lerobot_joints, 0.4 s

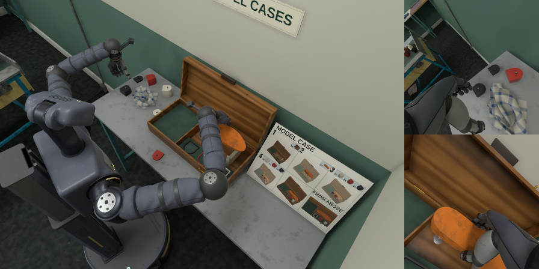R joints 107 33 -104 95 75 -60 57, 615 -88 160, -2 2 -100, 98 22 -2, 60, tips 15 11 124, 21 85 125, 3 86 125, -12 88 122, -27 88 109. L joints 60 81 -42 107 72 -115 114, 433 488 175, 10 -31 -95, 9 -94 32, 76, tips 15 -1 124, 21 -92 125, 4 -92 125, -13 -93 121, -27 -92 108. Torso joints 606. Base. Camera 114 -636 1122, 36 47 -81, 80 -60 0
{"right_j1.pos": 106.6, "right_j2.pos": 32.7, "right_j3.pos": -104.1, "right_j4.pos": 95.0, "right_j5.pos": 74.5, "right_j6.pos": -60.3, "right_j7.pos": 56.8, "right_grip.pos": 62, "right_thumb_x.pos": 15.2, "right_thumb_y.pos": 10.6, "right_thumb_z.pos": 124.5, "right_index_x.pos": 21.0, "right_index_y.pos": 85.1, "right_index_z.pos": 125.3, "right_middle_x.pos": 3.5, "right_middle_y.pos": 86.0, "right_middle_z.pos": 125.3, "right_ring_x.pos": -12.0, "right_ring_y.pos": 88.4, "right_ring_z.pos": 121.7, "right_little_x.pos": -27.5, "right_little_y.pos": 88.4, "right_little_z.pos": 108.6, "left_j1.pos": 60.4, "left_j2.pos": 81.2, "left_j3.pos": -41.6, "left_j4.pos": 107.1, "left_j5.pos": 71.8, "left_j6.pos": -114.6, "left_j7.pos": 114.2, "left_grip.pos": 79, "left_thumb_x.pos": 15.2, "left_thumb_y.pos": -1.0, "left_thumb_z.pos": 124.1, "left_index_x.pos": 20.7, "left_index_y.pos": -92.0, "left_index_z.pos": 125.4, "left_middle_x.pos": 3.7, "left_middle_y.pos": -92.4, "left_middle_z.pos": 125.3, "left_ring_x.pos": -12.6, "left_ring_y.pos": -93.1, "left_ring_z.pos": 121.4, "left_little_x.pos": -26.9, "left_little_y.pos": -92.1, "left_little_z.pos": 108.1, "t1.pos": 606.5, "forward.pos": 0.0, "left.pos": 0.0, "turn_left.pos": 0.0}

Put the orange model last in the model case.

{"right_j1.pos": 104.8, "right_j2.pos": 32.7, "right_j3.pos": -105.7, "right_j4.pos": 95.8, "right_j5.pos": 71.1, "right_j6.pos": -58.2, "right_j7.pos": 58.7, "right_grip.pos": 47, "right_thumb_x.pos": 16.1, "right_thumb_y.pos": 63.2, "right_thumb_z.pos": 105.5, "right_index_x.pos": 20.0, "right_index_y.pos": 54.0, "right_index_z.pos": 119.3, "right_middle_x.pos": 4.0, "right_middle_y.pos": 67.1, "right_middle_z.pos": 121.2, "right_ring_x.pos": -11.6, "right_ring_y.pos": 81.7, "right_ring_z.pos": 121.6, "right_little_x.pos": -26.4, "right_little_y.pos": 82.6, "right_little_z.pos": 109.8, "left_j1.pos": 86.0, "left_j2.pos": 82.5, "left_j3.pos": -77.4, "left_j4.pos": 107.4, "left_j5.pos": 61.8, "left_j6.pos": -115.1, "left_j7.pos": 116.5, "left_grip.pos": 79, "left_thumb_x.pos": 15.2, "left_thumb_y.pos": -1.1, "left_thumb_z.pos": 124.1, "left_index_x.pos": 20.4, "left_index_y.pos": -92.8, "left_index_z.pos": 125.0, "left_middle_x.pos": 3.6, "left_middle_y.pos": -92.8, "left_middle_z.pos": 125.3, "left_ring_x.pos": -12.5, "left_ring_y.pos": -92.8, "left_ring_z.pos": 121.5, "left_little_x.pos": -27.2, "left_little_y.pos": -94.1, "left_little_z.pos": 108.0, "t1.pos": 607.2, "forward.pos": 0.0, "left.pos": 0.0, "turn_left.pos": 0.0}
